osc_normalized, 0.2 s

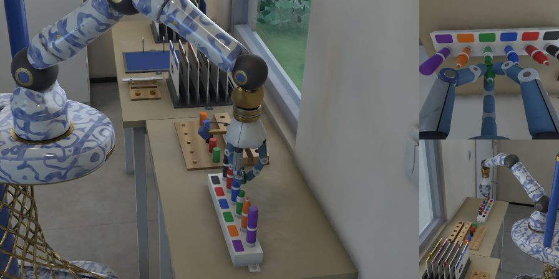R 604 -123 138, -1 1 -100, 15 99 1, 11, tips 0 -12 145, 12 7 146, -12 7 146. Base. Camera 758 -1243 867, -18 85 -49, 98 22 3

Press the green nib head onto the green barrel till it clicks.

[0.002, -0.011, -0.083, -0.009, 0.014, 0.024, 1.00, 0.000, 0.000, 0.000, 0.000, 0.000, 0.000, 0.000, 0.000, 0.000, 0.000, 0.000, 0.000]
